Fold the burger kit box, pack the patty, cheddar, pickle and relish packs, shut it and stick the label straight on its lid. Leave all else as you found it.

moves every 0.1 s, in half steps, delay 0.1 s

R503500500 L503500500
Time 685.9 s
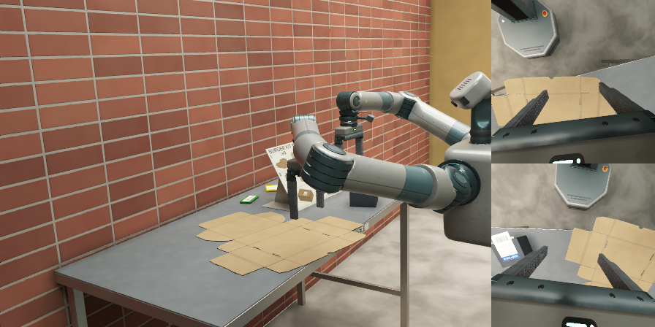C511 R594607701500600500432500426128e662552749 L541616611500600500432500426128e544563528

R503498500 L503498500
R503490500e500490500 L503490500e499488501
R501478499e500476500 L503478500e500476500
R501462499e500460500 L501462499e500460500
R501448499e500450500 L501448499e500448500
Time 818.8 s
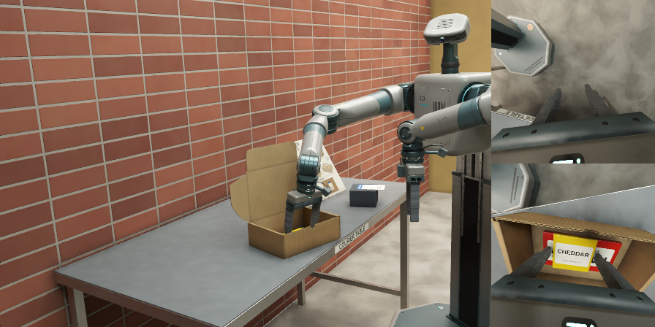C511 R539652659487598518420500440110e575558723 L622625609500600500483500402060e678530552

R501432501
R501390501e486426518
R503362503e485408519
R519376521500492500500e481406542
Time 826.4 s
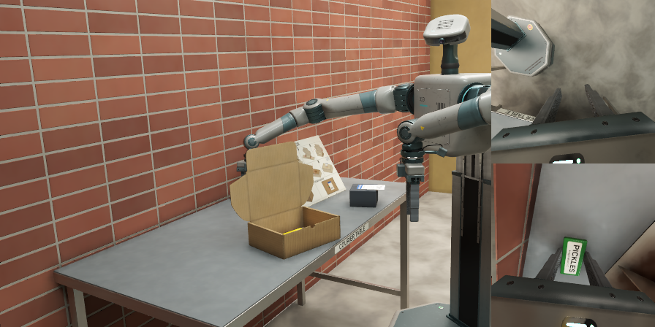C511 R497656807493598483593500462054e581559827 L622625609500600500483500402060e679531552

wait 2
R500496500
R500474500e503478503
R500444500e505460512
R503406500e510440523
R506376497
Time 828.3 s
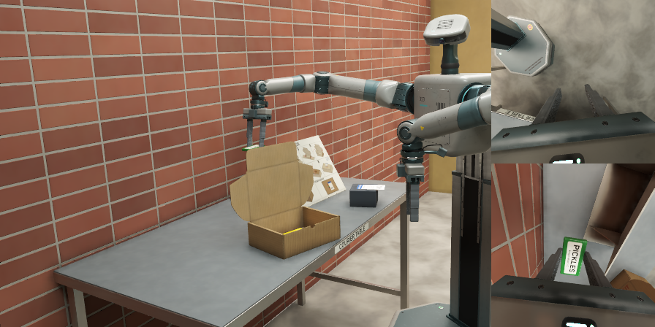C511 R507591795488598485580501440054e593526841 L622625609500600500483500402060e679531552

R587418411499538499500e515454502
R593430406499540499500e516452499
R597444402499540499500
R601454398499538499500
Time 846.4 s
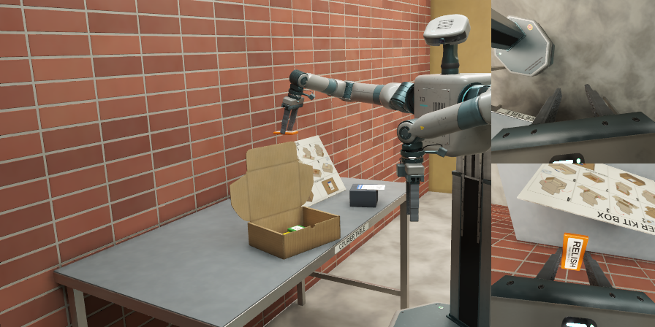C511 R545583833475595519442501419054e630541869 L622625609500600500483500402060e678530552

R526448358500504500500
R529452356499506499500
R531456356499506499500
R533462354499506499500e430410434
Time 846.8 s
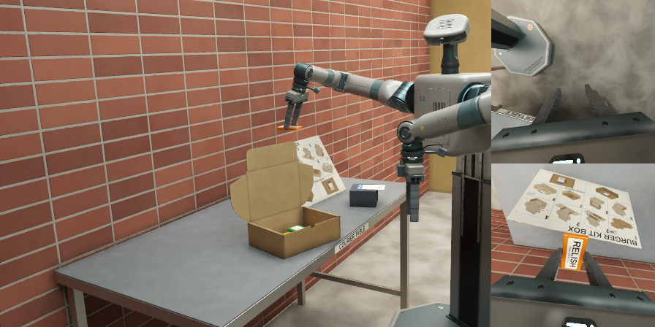C511 R549574809475595520439501421054e618525861 L622625609500600500483500402060e678530552

R534466353497506500500e431408427
R536470352497506500500e431408417
R539476352497506500500e431410409
R539482352497506500500e430414399
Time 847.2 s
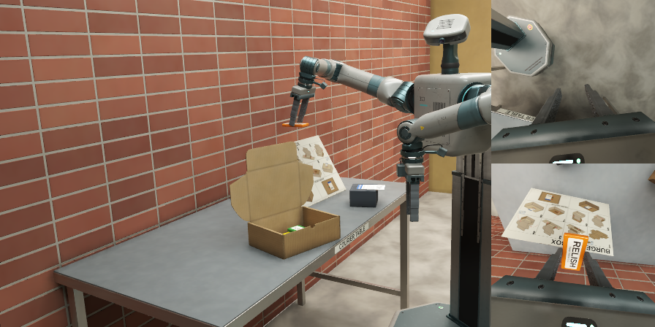C511 R553569789476595520437500422054e610515852 L622625609500600500483500402060e678530552

R540486351499506499500e430418390
R539490349499508499500e431422379
R539496349499508499500e434428371
R537502348497508500500e438434362
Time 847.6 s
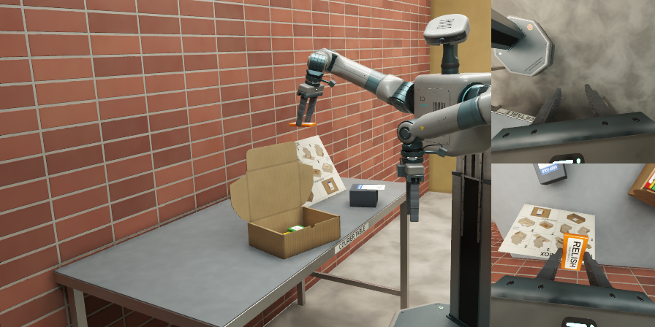C511 R560566764477595522434501425054e596499831 L622625609500600500483500402060e678530552

R536508349497508500500
R533514349497508500500
R530520349497508500500
R527526348497508500500
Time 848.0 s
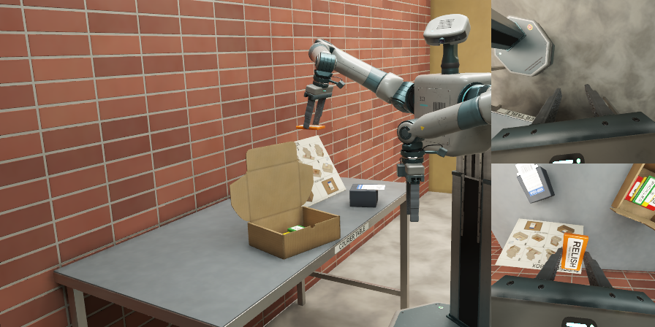C511 R564567744478595522431501428054e589492815 L622625609500600500483500402060e678530552

R525534351499510501500e460480339
R520540352499510501500e464490338
R515546352499510501500e470500338
R509552355497508500500e471516343
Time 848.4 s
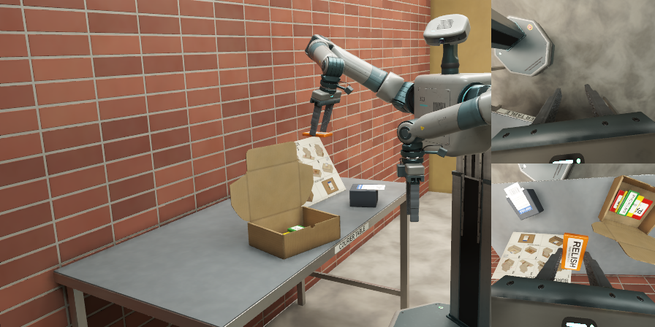C511 R567572721479595524427501432054e582488790 L622625609500600500483500402060e678530552

R501560358497508500500e475528347
R493566364497508500500
R484574369499508501500
R475580374499508501500
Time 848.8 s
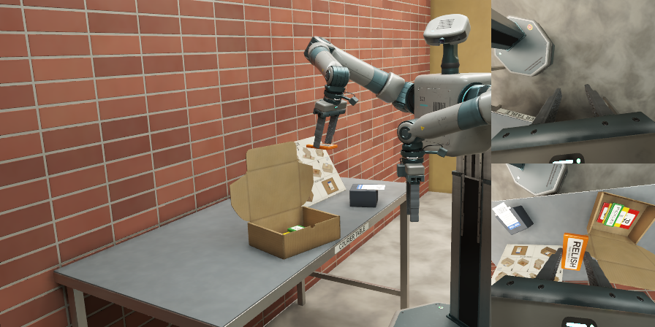C511 R567581699480595525424501435054e578491766 L622625609500600500483500402060e678530552

R466588379499508501500
R458594387499506501500
R447600397497506503500
R441606408497506503500e497590401
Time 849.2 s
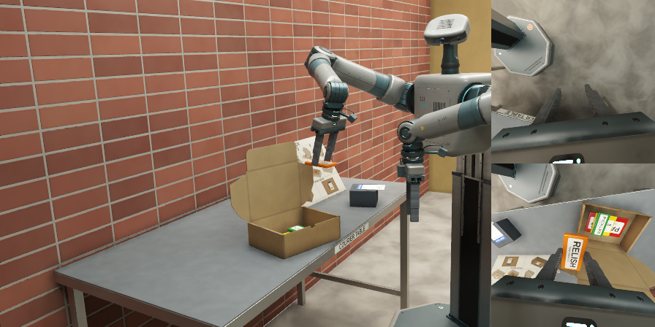C511 R562594680482595526421502439054e576502745 L622625609500600500483500402060e679530552

R432610419e499594409
R424614431e500600419
R419618446e499606431
R416622460e500610441
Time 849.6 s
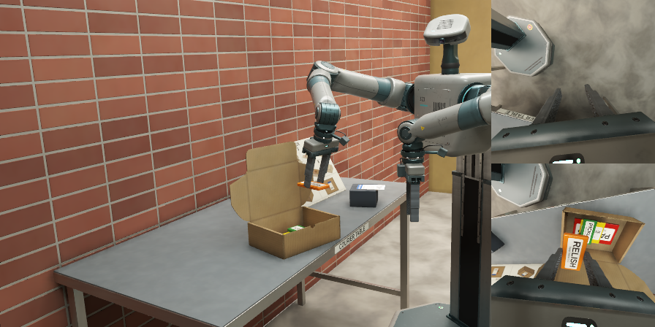C511 R551613666483595526419501441054e575520728 L622625609500600500483500402060e679530552

R428606477
R451570488
hold
R489512502
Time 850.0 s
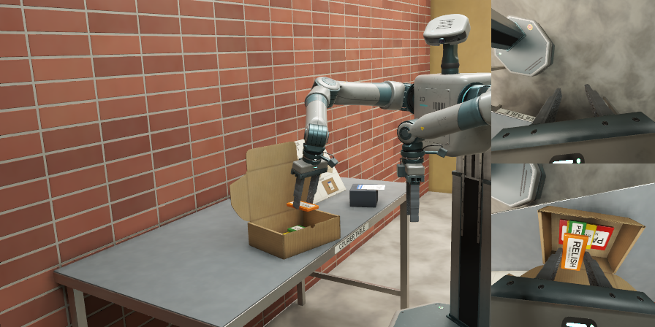C511 R543626662482595525419501441054e575531722 L622625609500600500483500402060e679530552

hold
hold
hold
hold
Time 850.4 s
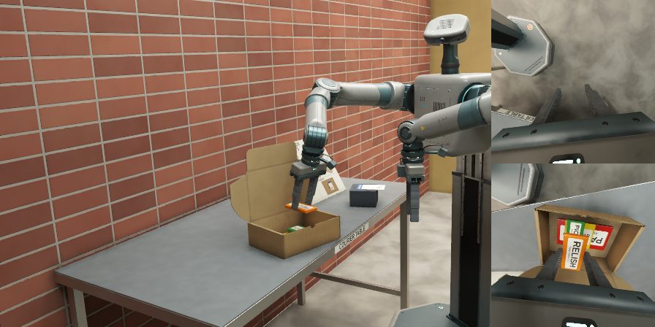C511 R542627662481595525420500441054e575532722 L622625609500600500483500402060e679530552

hold
R500500506
hold
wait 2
R503500503
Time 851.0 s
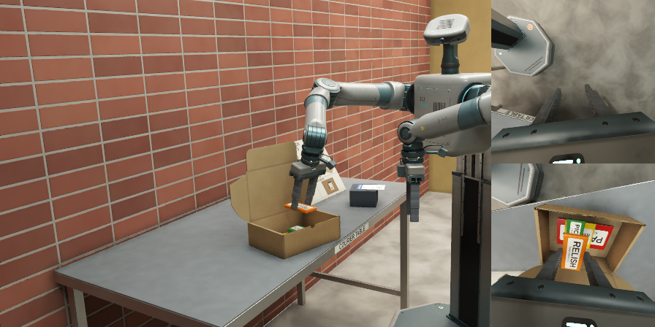C511 R541627663481595525420500441054e575532722 L622625609500600500483500402060e679530552

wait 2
R501532504
R498564507
R498590507
R495596507e502562487
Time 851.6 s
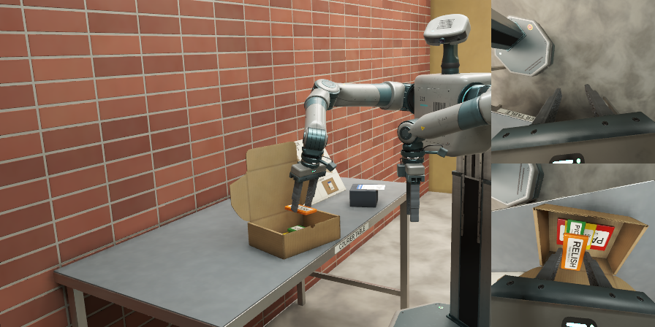C511 R541630663482595525420500441054e575535722 L622625609500600500483500402060e679530552

R498582507
R500566506
R501540504
hold
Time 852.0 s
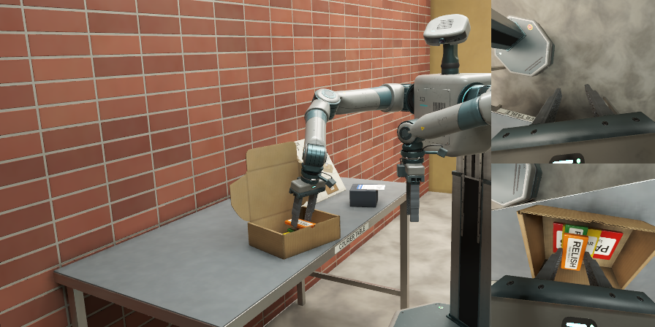C511 R541643664482595525420500441054e575543721 L622625609500600500483500402060e679530552

hold
R501502501
hold
hold
R501502501500500500511
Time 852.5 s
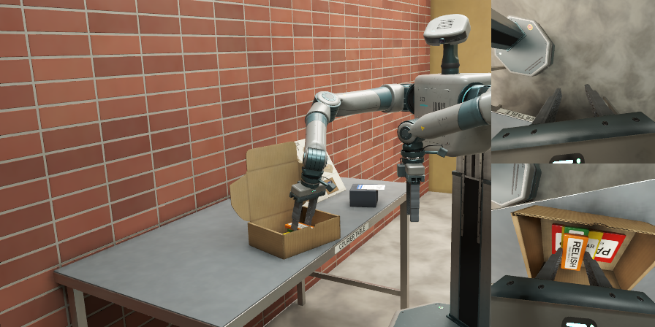C511 R541646664481595525420500441054e575545720 L622625609500600500483500402060e679530552

hold
hold
hold
R501478501
R501436501
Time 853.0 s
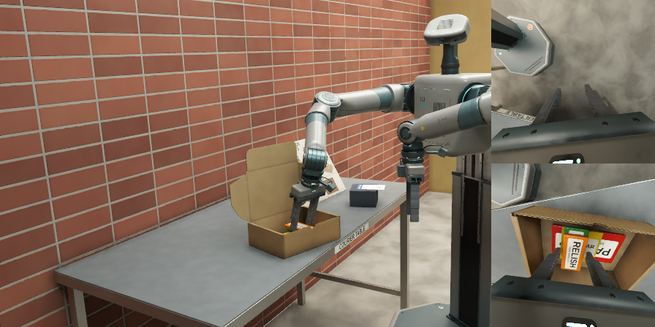C511 R541646664482595525420500441065e575546720 L622625609500600500483500402060e679530552

R507396507500496500500e493422522
R518376516500488497500e490404539
R534378531500478494500e486398556
R550396544500466492500e484404574
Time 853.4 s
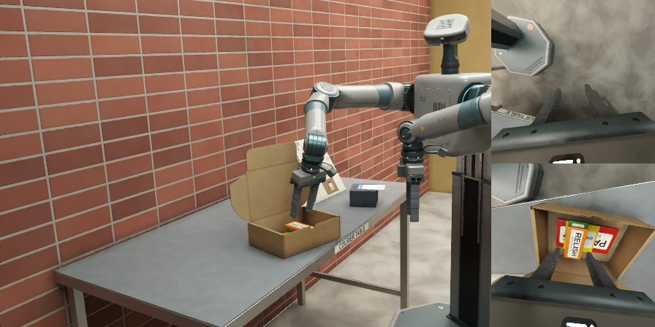C511 R542632665481595525422500438065e574536723 L622625609500600500483500402060e679530552

R564408556499458490500e483408586
R573416563499454490500e485414594
R579418569499452487500e489418599
R583418574499450487500
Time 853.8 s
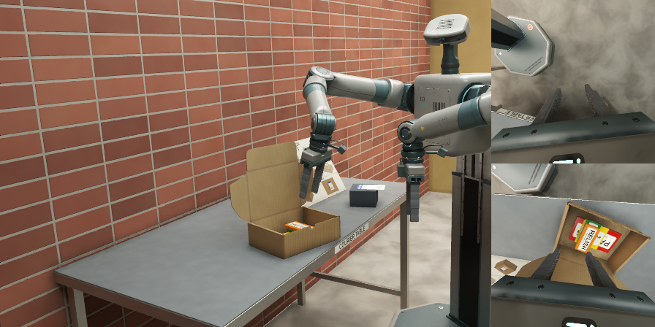C511 R552615674480596519439503421065e571518739 L622625609500600500483500402060e679530552

R584418575499450487500
R583422576501450489500
R577430573501450489500
R569440567502450487500
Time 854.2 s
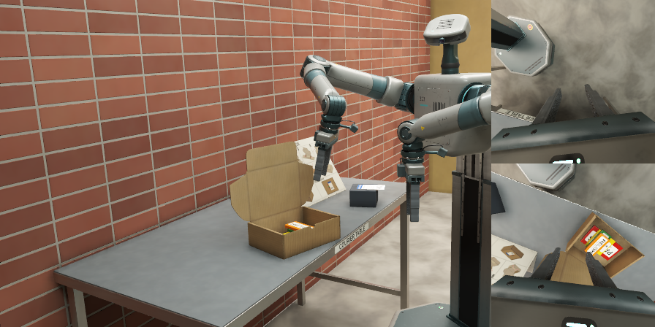C511 R563604683481597514460505409065e571510751 L622625609500600500483500402060e679530552

R559450562502450487500
R548458556501450486500e505476577
R540464553499450487500
R531466550499450487500
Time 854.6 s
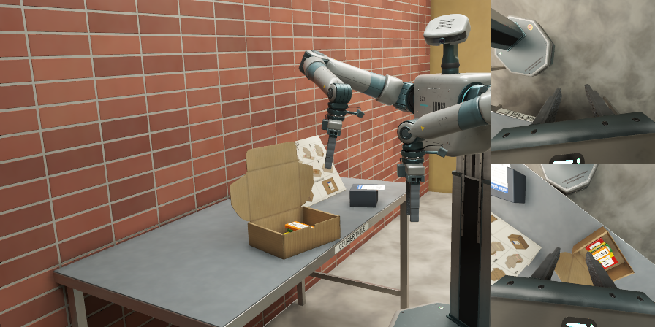C511 R573595693484598509489507401065e572503768 L622625609500600500483500402060e679530552

R526470547501450489500
R520472546501450489500
R515474543501450489500
R511474544501450489500
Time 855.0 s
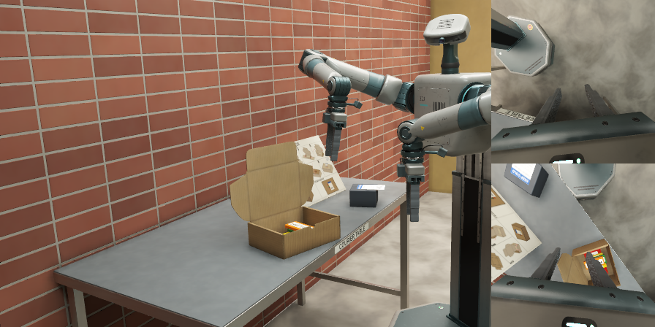C511 R576591700488599505516506402065e572503779 L622625609500600500483500402060e679530552

R508476544501450489500
R504476543499450490500
R501476543499452490500
R498476542498452489500
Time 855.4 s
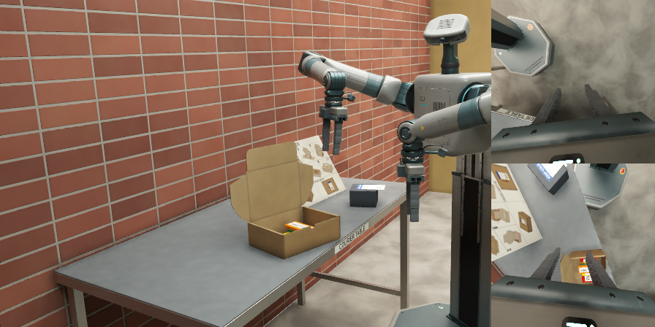C511 R576587706492600502539505408065e573504786 L622625609500600500483500402060e679530552

R496478544501450489500e508512557
R496478544501450489500e509512551
R498480537500458492500e508508541
R499486525500472494500e506506527
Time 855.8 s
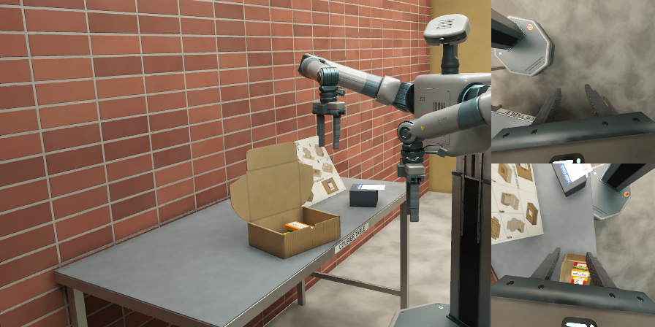C511 R576583712498600500562501422065e574507795 L622625609500600500483500402060e679530552

R501494513
hold
hold
hold
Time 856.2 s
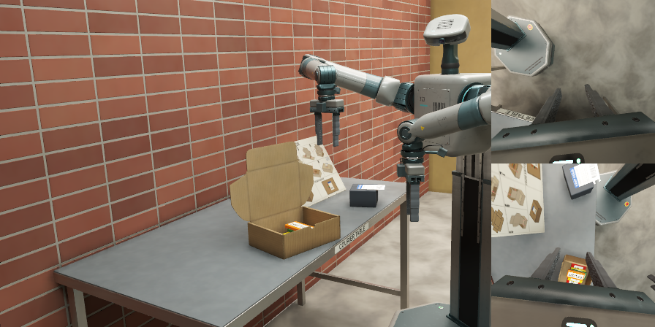C511 R575582714500600500569500427065e575507799 L622625609500600500483500402060e679530552

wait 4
R503502500
hold
hold
B500501499
B500505496
B500511491
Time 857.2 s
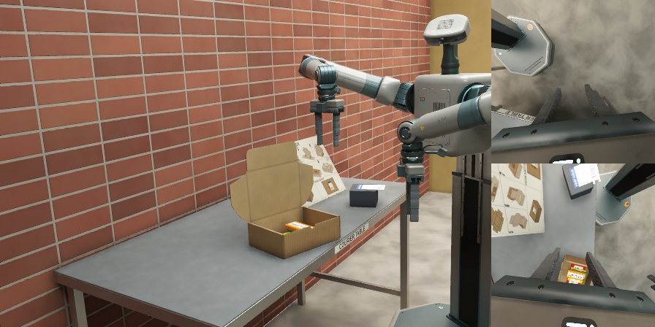C511 R576582714500600500568500427065e575507798 L621625609500600500482500402060e678530551

B501517486
B501523481
B502528477
B502533472
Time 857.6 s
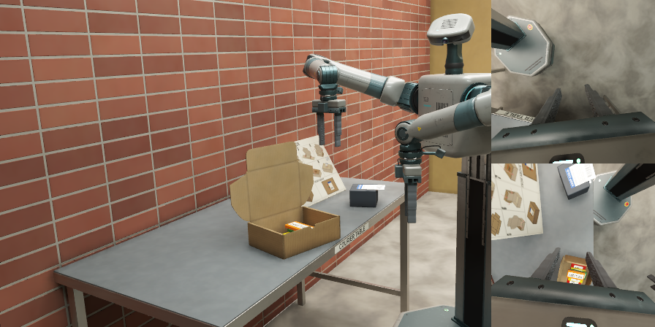C511 R577582713500600500565500424065e579507797 L619625605500600500478500402060e674530547

B502538467
B503544463
B503549459
B504553456
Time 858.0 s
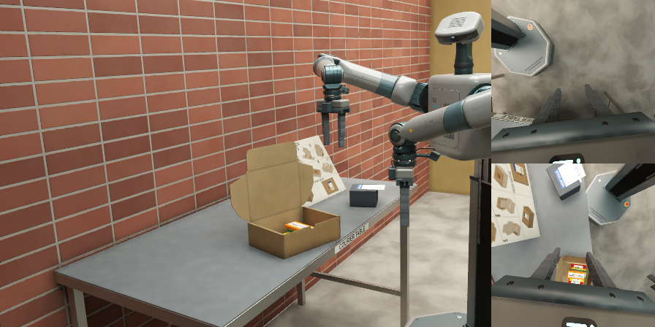C511 R581582709500600500557500418065e591507793 L612625598500600500468500405060e661530535

B504556452
B505560449
B505564446
B506567444
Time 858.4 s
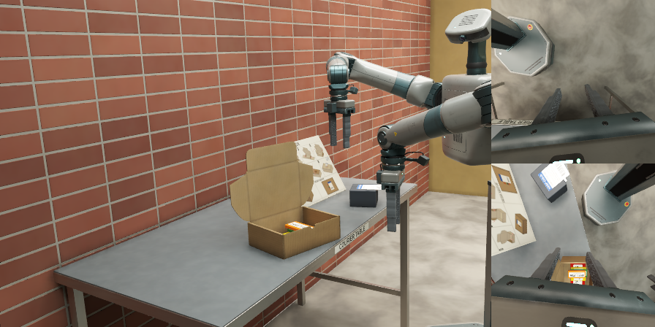C511 R586582702500600500543500410065e611507782 L598625587500600500453500412060e635530516

B506569441
B506571439
B506573438
B507575437
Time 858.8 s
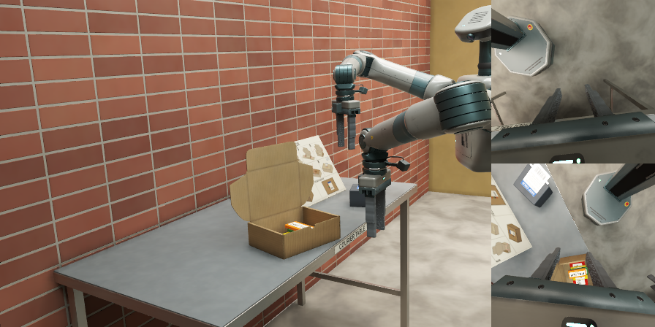C511 R590582693500600500527500404065e629507768 L582625579500600500438500421060e605530502

B507576436
B507576436
B507575436
B507575436
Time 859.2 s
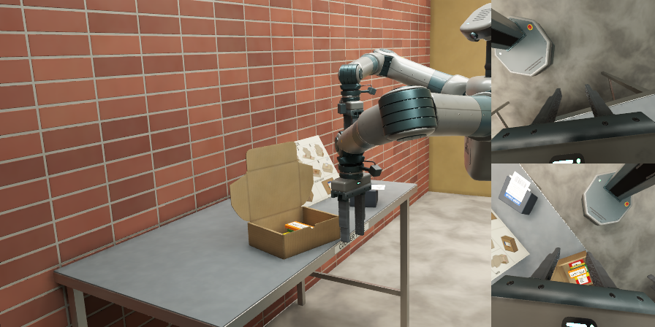C511 R593582683500600500508500400065e645507750 L563625572500600500425500434060e572530492

B507574437
B506573438
B506571440
B506569442
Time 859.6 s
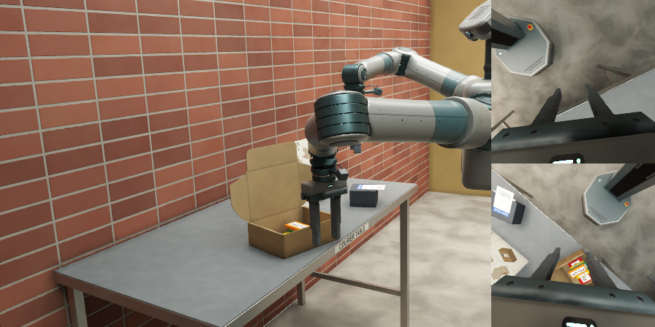C511 R594582675500600500492500400065e654507735 L547625570500600500415500447060e546530490

B506566444
B505563446
B504560450
B504556453
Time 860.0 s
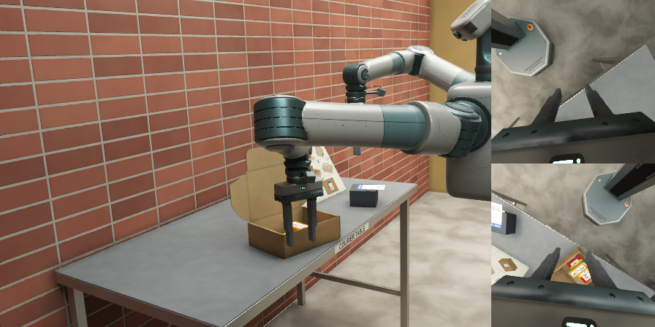C511 R593582666500600500476500403065e663507715 L530625570500600500408500461060e516530492

B504552456
B503547460
B503542464
B502537468
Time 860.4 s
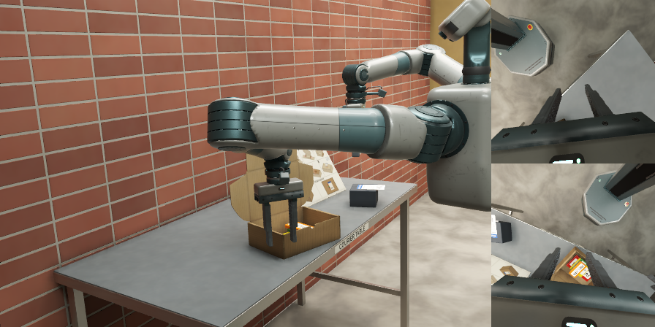C511 R591582659500600500464500407065e667507698 L517625572500600500404500473060e492530496

B502532473
B501527478
B501521482
B501516486
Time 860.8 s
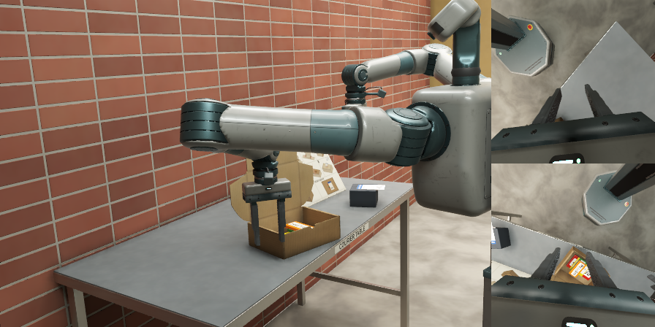C511 R590582655500600500457501410065e669507686 L508625575500600500402500481060e476530501

B501510492
hold
hold
hold
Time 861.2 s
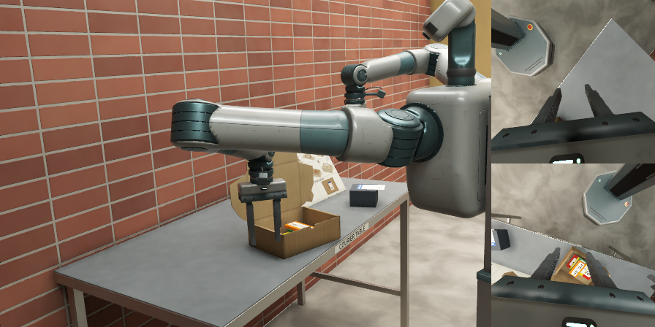C511 R590582655500600500455500411065e669507685 L507625575500600500402500483060e473530502

hold
hold
hold
R495506521498484504465 L510474532500514500460
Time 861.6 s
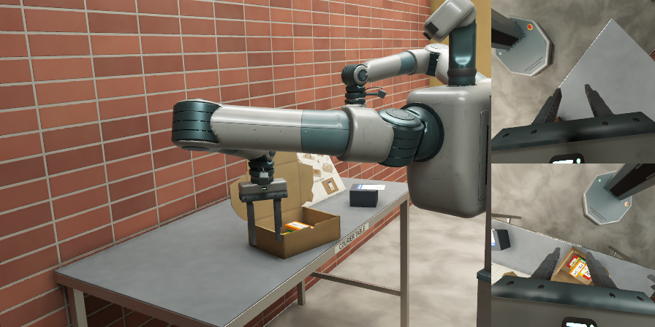C511 R590582655500600500455500411065e669507685 L507625575500600500402500483060e473530502

R489510545498468507500 L516448566500528500460
R483512564497456511500 L522426596500540500460
R481514574498450513500 L526418609500544500481
R481514574496450514500 L527414610500546500500
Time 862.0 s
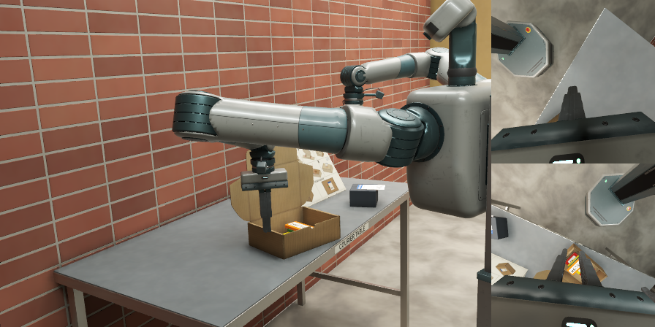C511 R588583661497600499470498405030e671511686 L509617585500600500400500496000e473527510

R479514573496448514500 L526412609500548500500e522440604
R479514573496448514500 L527412610500548500500e526442603
R479514575499448514500 L527412610501548501500e530446599
R479514575499448514500 L527414610503548500500e533452597
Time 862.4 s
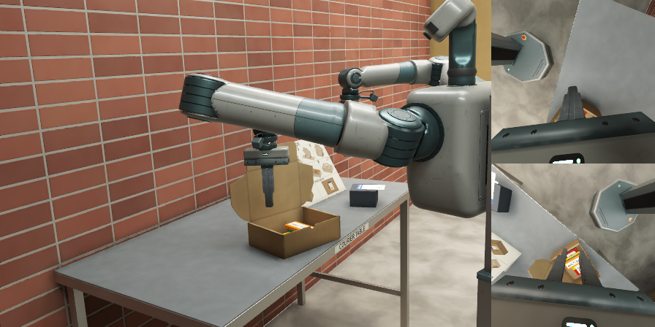C511 R584585673491599494497494400030e674518688 L512604602500600499402500521000e476518526

R479514573499448514500 L527414610503548500500
R479514573496448514500 L526412609501546499500
R479516573496448514500e493532507 L527414610500546500500
R476514575496448514500 L527414610500546500500
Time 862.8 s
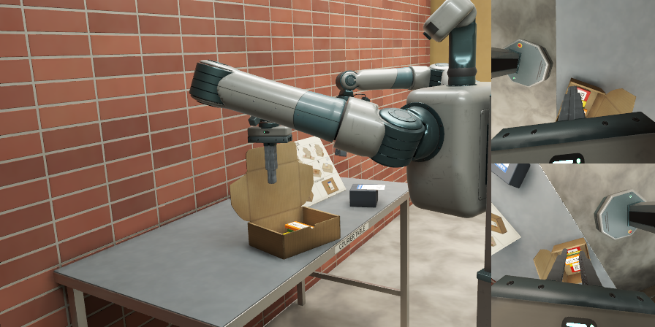C511 R581588685485598488529493404030e675525690 L517589621500600500412501548000e483509544

R472514576499448514500 L527414610501548501500
R453514583499452514500 L524414610503546500500
R435516589499456511500 L521418613503546500500e560476596
R409516590500468508500 L512428618501540501500e566482600
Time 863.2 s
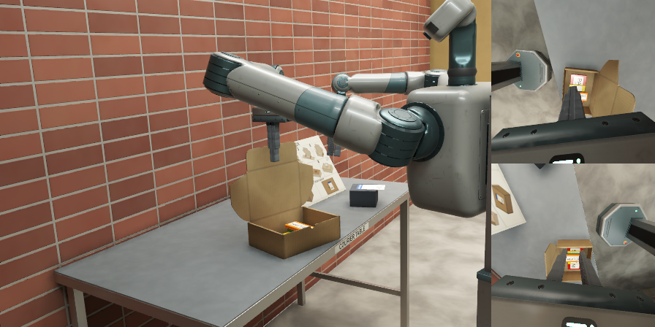C511 R576589696483597483551494414030e672529690 L520577636500600500425500566000e488506555

R397516583 L502440625501534501500e571490606
R416512557 L486458628501526501500e574504609
R448506529 L475474630e578518613
L467490627501510501500e583528613
